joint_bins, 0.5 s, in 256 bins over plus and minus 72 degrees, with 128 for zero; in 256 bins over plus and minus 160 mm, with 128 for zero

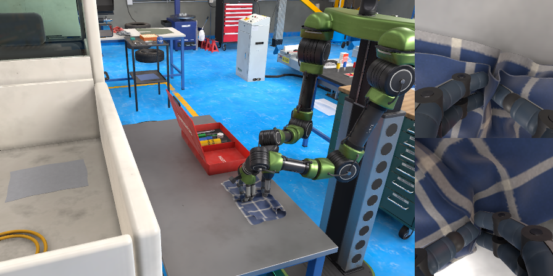R joints -33 -1 108 20 -73 149, 427 43 836, 0 0 -100, -45 -89 0, 0, tips 0 -13 143, 12 -1 144, -12 -2 145. L joints -12 12 94 38 -90 114, 532 55 838, 0 0 -100, 11 -99 0, 1, tips 0 14 145, 12 -4 146, -12 -5 146. Torso joints 625. Base. Camera 1128 1124 1703, -33 -84 -44, -93 36 2

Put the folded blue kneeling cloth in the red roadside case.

128 128 136 127 121 130 0 128 128 128 128 128 128 128 128 128 128 128 136 128 122 134 0 128 119 122 128 135 124 128 135 123 128 128 128 128
